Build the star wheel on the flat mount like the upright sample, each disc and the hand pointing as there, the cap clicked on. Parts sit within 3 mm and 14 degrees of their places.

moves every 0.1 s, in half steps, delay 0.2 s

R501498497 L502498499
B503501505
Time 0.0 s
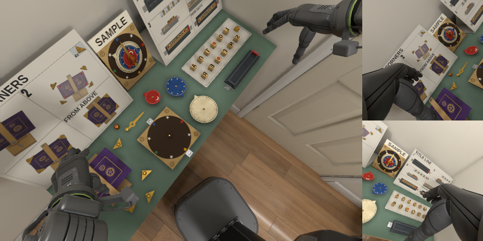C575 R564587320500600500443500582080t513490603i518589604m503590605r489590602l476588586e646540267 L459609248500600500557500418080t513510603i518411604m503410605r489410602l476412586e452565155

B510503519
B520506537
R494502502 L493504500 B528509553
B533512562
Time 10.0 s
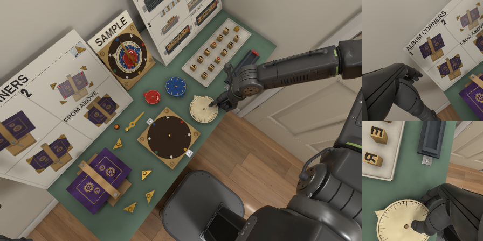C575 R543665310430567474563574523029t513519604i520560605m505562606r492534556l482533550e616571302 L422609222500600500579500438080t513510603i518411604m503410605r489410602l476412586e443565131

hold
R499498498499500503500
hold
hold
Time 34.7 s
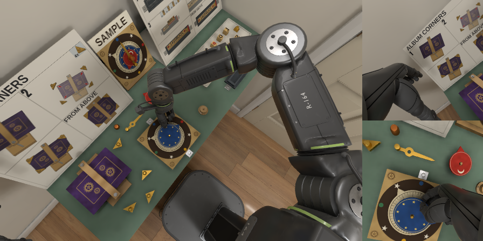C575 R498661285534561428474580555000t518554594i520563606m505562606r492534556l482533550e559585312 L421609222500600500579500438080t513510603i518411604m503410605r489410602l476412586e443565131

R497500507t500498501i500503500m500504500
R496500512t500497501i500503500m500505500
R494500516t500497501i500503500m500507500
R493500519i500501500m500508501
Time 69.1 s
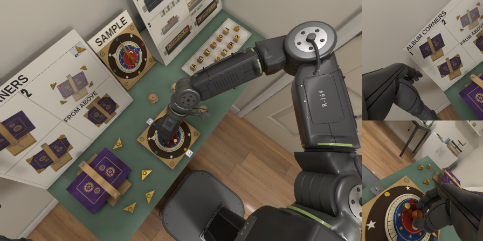C575 R500661279500600500443500418021t512522605i520556605m505555606r491536547l481535543e576584314 L421609222500600500579500438080t513510603i518411604m503410605r489410602l476412586e443565131

R495490489r500499503l500499502
R493492490i499501500l501498503
R492492488r500500502l501499502
R494494487
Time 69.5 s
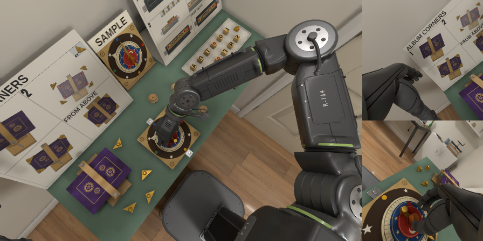C575 R499660277500600500443500418029t512518605i520560605m505560605r491534552l482533548e575583314 L421609222500600500579500438080t513510603i518411604m503410605r489410602l476412586e443565131

R494496487l500500501
R494500487r500500502l500500501
R496504491
R498508494499500498500
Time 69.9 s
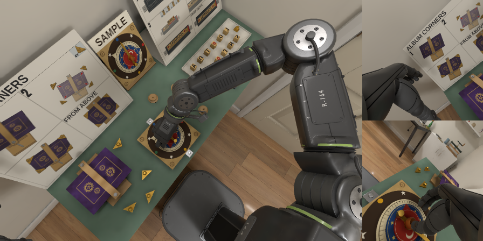C575 R498659276500600500443500418029t512518605i520560605m505560605r491534554l482532549e574583313 L422609222500600500579500438080t513510603i518411604m503410605r489410602l476412586e443565131

R501508497
R502508499
R502512499
R502514499t501502500
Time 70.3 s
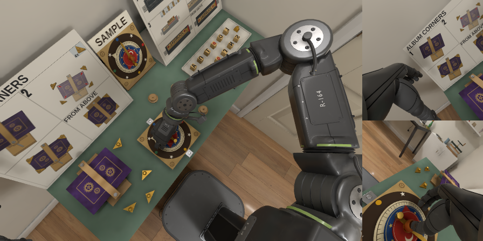C575 R497660275500600500443500418030t512517605i520560605m505560605r491534555l482532550e572583313 L422609222500600500579500438080t513510603i518411604m503410605r489410602l476412586e443565131

R500500500
hold
Rt501503500
R502500499t500503500
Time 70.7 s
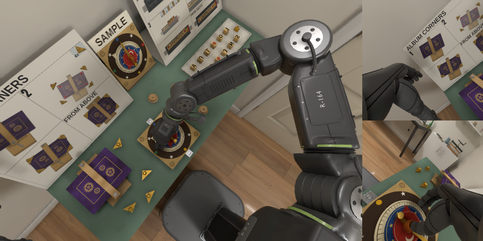C575 R497660275501600500443501418031t513517605i520560605m505560605r491534555l482532550e572584313 L422609222500600500579500438080t513510603i518411604m503410605r489410602l476412586e443565131

R503500498t500503500
hold
Rt500504500
R502494499
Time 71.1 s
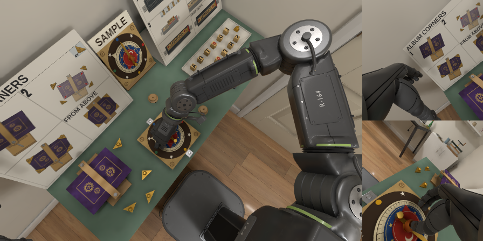C575 R497660275501600500443500418030t512518605i520560605m505560605r491534555l482532550e572584313 L422609222500600500579500438080t513510603i518411604m503410605r489410602l476412586e443565131

R502482499t500504499
R502464499501506502500t500502499
R503446498501516502500t500499500
R506424498500526500500t500497500
R509404499500536500500
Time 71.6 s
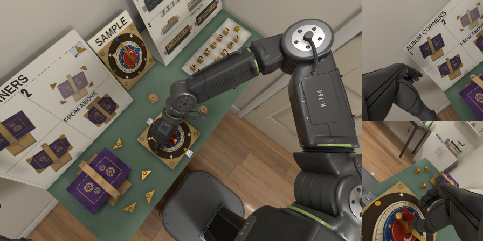C575 R497657275500600500442500419026t513521604i520560605m505560605r491534555l482532550e574581313 L421609222500600500579500438080t513510603i518411604m503410605r489410602l476412586e443565131

R521396498500542500500
R534402497500546500500
R548426497500542500500e584490490
R558458497499538498500e587514490
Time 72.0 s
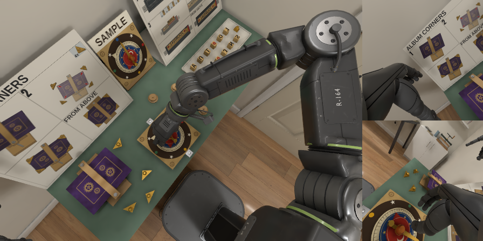C575 R500640275500600500424500435029t513518604i520560605m505560605r491534555l482532550e584574312 L421609222500600500579500438080t513510603i518411604m503410605r489410602l476412586e443565131

R550482500499528498500e569528492
Re540518495
R513498498
R503500498500502500500
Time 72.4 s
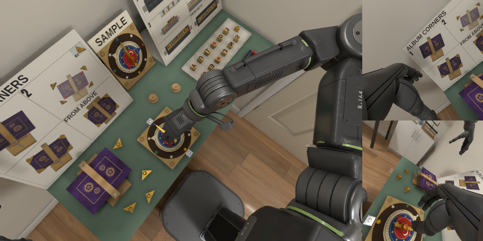C575 R508634275500600500414500449029t513518604i520560605m505560605r491534555l482532550e596577311 L422609222500600500579500438080t513510603i518411604m503410605r489410602l476412586e443565131

hold
hold
hold
hold
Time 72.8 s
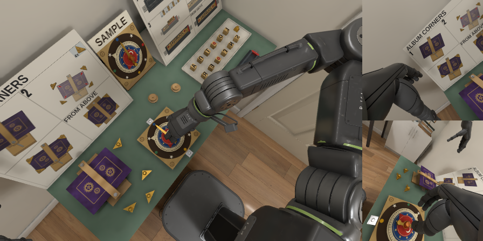C575 R508635275500600500413500450029t513518604i520560605m505560605r491534555l482532550e597577310 L421609222500600500579500438080t513510603i518411604m503410605r489410602l476412586e443565131

hold
hold
hold
hold
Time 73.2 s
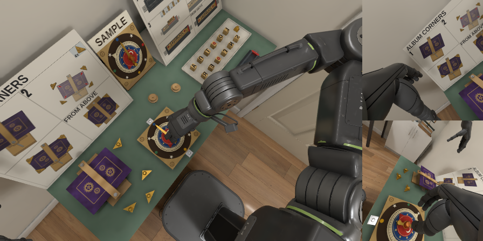C575 R508635275500600500414500450029t513518604i520560605m505560605r491534555l482532550e597577310 L422609222500600500579500438080t513510603i518411604m503410605r489410602l476412586e443565131

hold
hold
hold
hold
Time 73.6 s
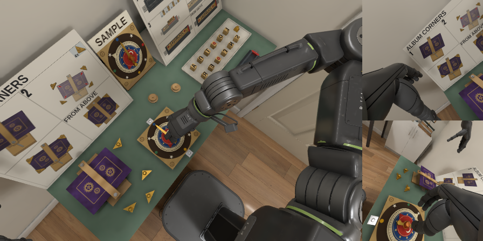C575 R508635275500600500414500450029t513518604i520560605m505560605r491534555l482532550e597577310 L422609222500600500579500438080t513510603i518411604m503410605r489410602l476412586e443565131

done
